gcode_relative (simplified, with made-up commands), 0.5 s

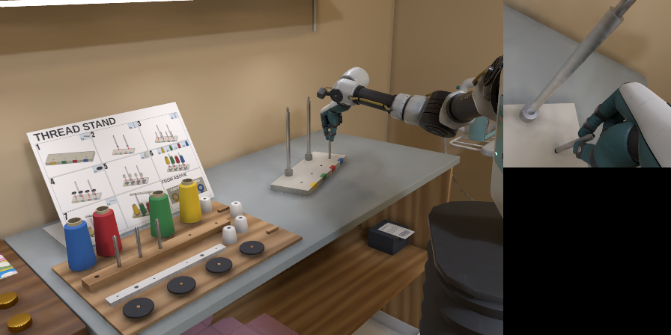R 425 -755 95, 0 0 -100, 64 -77 0, 0, tips 15 37 124, 16 56 126, 6 44 67, -10 42 60, -21 40 54. Base. Camera 250 715 523, 28 -90 -34, -96 -28 -5

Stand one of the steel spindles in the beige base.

G91 G1 X-0.6 Y0.3 Z-4.4
